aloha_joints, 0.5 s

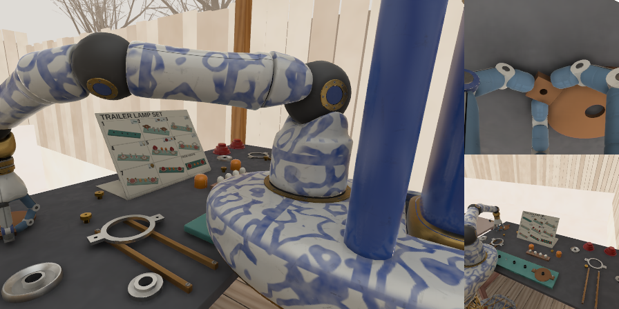R joints -47 81 -47 48 52 67 22, 606 314 -2, 0 1 -100, 98 -20 0, 22, tips 0 -17 130, 18 8 131, -19 8 131. Torso joints 585. Base. Camera -66 453 319, 53 -81 -23, -83 -55 3
[-0.818, 1.412, -0.826, 0.830, 0.912, 1.169, 0.386, 0.16, 0.000, -0.017, 0.130, 0.018, 0.008, 0.131, -0.019, 0.008, 0.131, 0.585, 0.000, 0.000, 0.000]

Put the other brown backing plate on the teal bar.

[-0.846, 1.340, -0.858, 0.888, 0.902, 1.208, 0.335, 0.05, 0.000, -0.009, 0.125, 0.000, 0.000, 0.119, 0.000, 0.001, 0.119, 0.584, 0.000, 0.000, 0.000]
